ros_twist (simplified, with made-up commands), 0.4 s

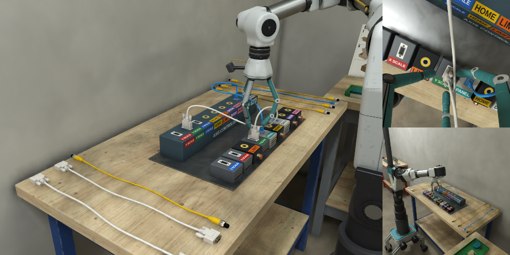R 388 -215 106, 0 0 -100, -7 -100 0, 45, tips 0 -29 199, 25 14 199, -25 14 199. Base. Camera -15 709 532, 52 -75 -41, -82 -57 0

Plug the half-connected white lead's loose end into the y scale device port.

twist: {linear: {x: -0.002, y: 0.000, z: -0.002}, angular: {x: 0.00, y: 0.00, z: 0.00}}
gripper: {position: 0.042}
thumb: {thumb_x: 0.000, thumb_y: 0.009, thumb_z: 0.001}
index: {index_x: -0.005, index_y: -0.002, index_z: 0.000}
middle: {middle_x: 0.006, middle_y: -0.003, middle_z: 0.000}
cmd_vel: {linear: {x: 0.000, y: 0.000}, angular: {z: 0.000}}
